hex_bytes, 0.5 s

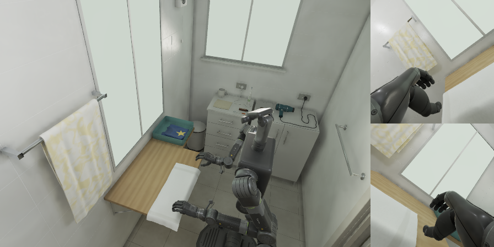R 146 1252 1251, -69 68 25, -64 -73 23, 49, tips 15 15 124, 21 79 125, 4 79 125, -13 79 122, -28 82 110. L -7 1250 840, -69 68 25, 64 73 -23, 49, tips 15 -15 124, 21 -79 125, 4 -79 125, -13 -79 122, -28 -82 110. Base. Camera 1356, 2 58 81, 100 -3 0

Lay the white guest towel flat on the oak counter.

8715B88F86FF8087FC7CD800800800800800800800800800800800800800800800798A8A8C791C7E87F27BA800800800800800800800800800800800800800800800800800800
